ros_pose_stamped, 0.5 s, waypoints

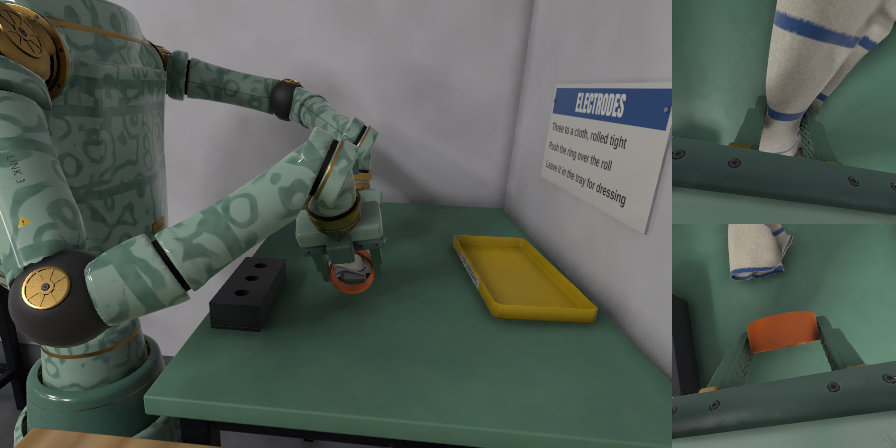R 502 -179 922, 22 52 -83, 98 -11 19, 67. L 513 12 879, -1 -16 -99, 99 -14 1, 34. Base. Camera 457 -791 1184, 3 95 -30, 100 -2 3
right_pose: {position: {x: 0.5017, y: -0.1786, z: 0.9216}, orientation: {x: -0.695, y: -0.656, z: -0.269, w: 0.120}}
right_gripper: {position: 0.0665}
left_pose: {position: {x: 0.5125, y: 0.0118, z: 0.8795}, orientation: {x: 0.752, y: 0.655, z: -0.058, w: 0.057}}
left_gripper: {position: 0.0343}
base: {forward: 0.0000, left: 0.0000, turn_left: 0.000}

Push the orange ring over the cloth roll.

right_pose: {position: {x: 0.4919, y: -0.1606, z: 0.9058}, orientation: {x: -0.699, y: -0.642, z: -0.283, w: 0.138}}
right_gripper: {position: 0.0520}
left_pose: {position: {x: 0.5121, y: 0.0121, z: 0.8932}, orientation: {x: 0.752, y: 0.654, z: -0.059, w: 0.056}}
left_gripper: {position: 0.0243}
